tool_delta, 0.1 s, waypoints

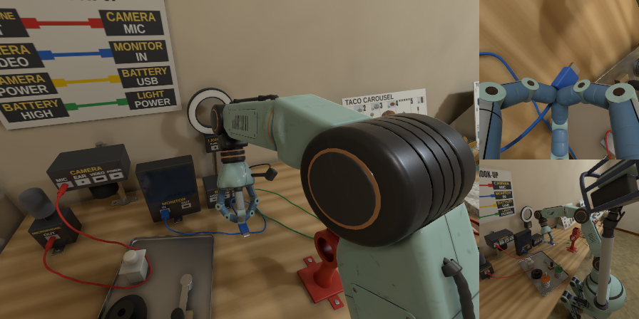R 1 404 319, 11 85 -52, -80 -24 -55, 2, tips 0 -12 132, 6 2 130, -7 5 132. Base. Camera 487, 0 56 83, 100 0 0

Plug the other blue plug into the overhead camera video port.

R488555476501486525498t500502499i498499499m504497497 B500499500
